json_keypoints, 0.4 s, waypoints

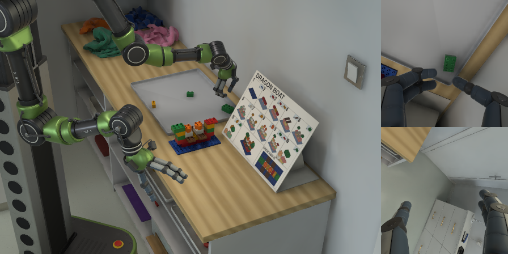R 560 -267 1024, 75 -7 -66, 66 -5 75, 126, tips 0 -75 146, 12 74 147, -12 74 147. L 499 579 855, 0 0 -100, 39 92 0, 26, tips 0 22 129, 12 -21 131, -12 -21 131. Base. Camera 1057 -1452 2106, -28 78 -56, 94 33 0
{"right": {"points": [470.6, -259.4, 1103.2, 511.9, -263.6, 969.0, 608.4, -271.1, 1078.5], "thumb": [0.0, -74.9, 145.6], "index": [11.5, 73.7, 146.7], "middle": [-11.5, 73.7, 146.7]}, "left": {"points": [498.9, 579.6, 974.6, 507.9, 600.3, 854.6, 490.2, 558.0, 854.7], "thumb": [0.0, 22.2, 129.3], "index": [11.5, -20.9, 130.8], "middle": [-11.5, -20.7, 130.7]}, "base": [0.0, 0.0, 0.000]}

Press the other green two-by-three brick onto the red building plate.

{"right": {"points": [470.3, -260.2, 1103.0, 511.7, -264.6, 968.9, 608.1, -272.0, 1078.4], "index": [11.5, 73.6, 146.8], "middle": [-11.5, 73.6, 146.7]}, "left": {"points": [498.4, 592.8, 951.5, 509.1, 613.7, 831.7, 490.0, 572.3, 831.4], "thumb": [0.0, 22.4, 129.4], "index": [11.5, -21.0, 130.9], "middle": [-11.5, -20.9, 130.8]}, "base": [0.0, -0.1, 0.000]}
